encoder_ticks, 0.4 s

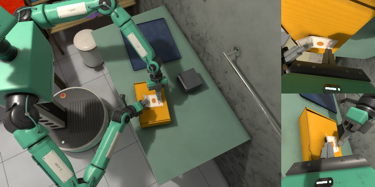R joints 46 54 -66 119 -149 39 -32, 604 -149 104, 67 51 -54, 62 2 79, 0. L joints 101 1 -131 68 -20 28 119, 686 -141 109, 7 -64 -77, 99 11 0, 0. Torso joints 615. Base. Camera 530 -508 1187, 5 35 -93, 99 -14 0
2571,2662,1296,3398,358,2487,1686,0,3196,2060,556,2823,1822,2367,3404,0,615,0,0,2048

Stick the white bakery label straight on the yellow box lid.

2571,2661,1296,3397,358,2487,1686,4,3192,2058,555,2820,1822,2363,3403,5,615,0,0,2048
